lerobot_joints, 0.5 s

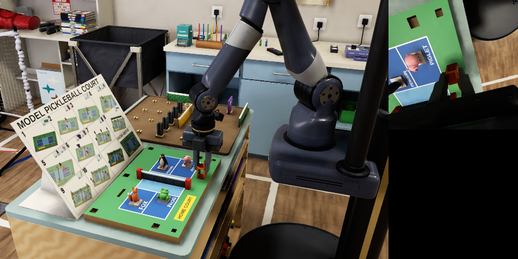R joints -34 38 108 -1 35 126, 364 204 63, 0 -1 -100, -100 3 0, 23. Torso joints 441. Base. Camera 120 1118 656, 25 -86 -44, -96 -29 1
{"j1.pos": -33.9, "j2.pos": 38.2, "j3.pos": 107.5, "j4.pos": -0.6, "j5.pos": 34.5, "j6.pos": 126.4, "grip.pos": 21, "t1.pos": 441.2, "forward.pos": 0.0, "left.pos": 0.0, "turn_left.pos": 0.0}

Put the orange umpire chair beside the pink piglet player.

{"j1.pos": -34.0, "j2.pos": 38.4, "j3.pos": 107.4, "j4.pos": -0.6, "j5.pos": 34.4, "j6.pos": 126.5, "grip.pos": 31, "t1.pos": 441.0, "forward.pos": 0.0, "left.pos": 0.0, "turn_left.pos": 0.0}
